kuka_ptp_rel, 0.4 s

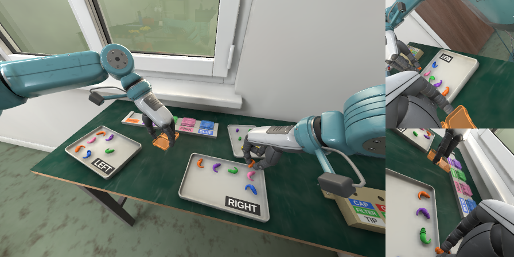R joints 115 48 -79 129 79 -67 32, 512 -85 57, 0 0 -100, 61 79 0, 0, tips 16 37 124, 16 57 125, 7 44 66. L joints 126 52 -96 102 130 -72 -61, 532 168 58, 0 -1 -100, 27 96 -1, 30, tips 15 -14 124, 15 -75 126, 7 -43 66. Torso joints 46. Base. Camera 284 19 356, 72 17 -67, 23 -97 0

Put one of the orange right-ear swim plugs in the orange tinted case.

R: PTP_REL {A1 -0.28, A2 0.00, A3 -0.17, A4 -0.09, A5 -0.24, A6 0.18, A7 -0.08}
L: PTP_REL {A1 -1.91, A2 -3.21, A3 -0.70, A4 -4.15, A5 2.34, A6 -6.42, A7 -12.46}
L: GRIP(15.8)
L: SET_thumb({thumb_x -1.5, thumb_y 0.5, thumb_z 0.5})
L: SET_middle({middle_x 0.0, middle_y -1.0, middle_z -0.9})
SET_torso({t1 1.3})
